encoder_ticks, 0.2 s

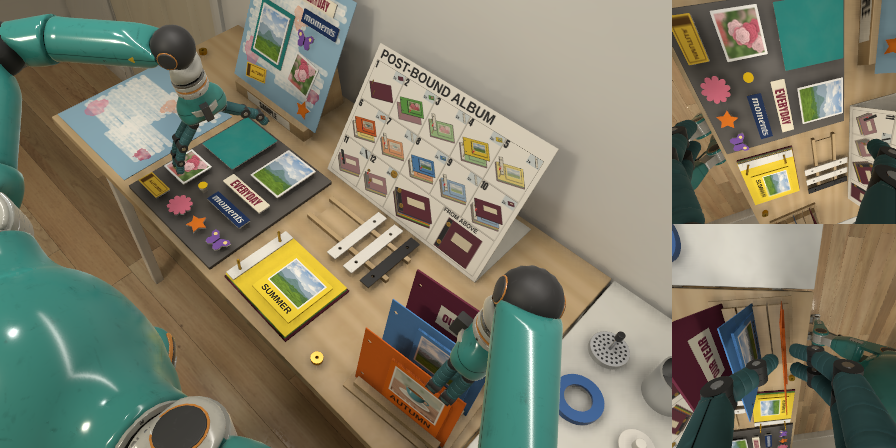R joints 109 107 -70 108 120 -98 -151, 400 -384 191, -12 17 -98, -99 -2 12, 12, tips 0 -15 145, 12 14 147, -12 14 147. L joints 122 84 -80 112 -77 81 37, 505 223 170, 17 -11 -98, 93 -32 19, 126, tips 0 94 133, 12 -93 134, -12 -93 134. Torso joints 387. Base. Camera 46 -483 963, 46 41 -79, 67 -74 1
3286,3269,1253,3276,3418,937,333,12,0,-15,145,12,14,147,-12,14,147,3436,2998,1135,3324,1176,2964,2470,126,0,94,133,12,-93,134,-12,-93,134,387,0,0,2048

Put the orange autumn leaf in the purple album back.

3277,3272,1249,3285,3414,951,332,12,0,-15,146,12,14,147,-12,14,147,3436,2998,1135,3325,1176,2964,2470,126,0,94,133,12,-94,134,-12,-93,134,387,0,0,2048
